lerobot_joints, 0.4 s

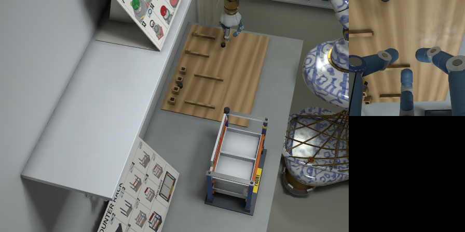R joints 38 49 52 91 -43 61 -121, 570 -35 178, 0 0 -100, -83 55 0, 27, tips 0 -21 147, 19 11 147, -19 11 147. Torso joints 579. Base. Camera 307 1340 1684, 21 -50 -84, -96 -28 -8
{"j1.pos": 37.7, "j2.pos": 49.3, "j3.pos": 51.7, "j4.pos": 91.0, "j5.pos": -42.8, "j6.pos": 61.0, "j7.pos": -120.5, "grip.pos": 19, "thumb_x.pos": 0.0, "thumb_y.pos": -21.4, "thumb_z.pos": 146.8, "index_x.pos": 19.0, "index_y.pos": 11.0, "index_z.pos": 146.7, "middle_x.pos": -18.6, "middle_y.pos": 10.6, "middle_z.pos": 146.9, "t1.pos": 579.3, "forward.pos": 0.0, "left.pos": 0.0, "turn_left.pos": 0.0}

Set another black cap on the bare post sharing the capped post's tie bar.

{"j1.pos": 39.8, "j2.pos": 58.3, "j3.pos": 45.1, "j4.pos": 79.1, "j5.pos": -44.2, "j6.pos": 60.2, "j7.pos": -123.1, "grip.pos": 19, "thumb_x.pos": 0.0, "thumb_y.pos": -21.6, "thumb_z.pos": 147.2, "index_x.pos": 18.6, "index_y.pos": 11.4, "index_z.pos": 146.6, "middle_x.pos": -19.1, "middle_y.pos": 10.5, "middle_z.pos": 146.9, "t1.pos": 579.2, "forward.pos": 0.0, "left.pos": 0.2, "turn_left.pos": 0.0}
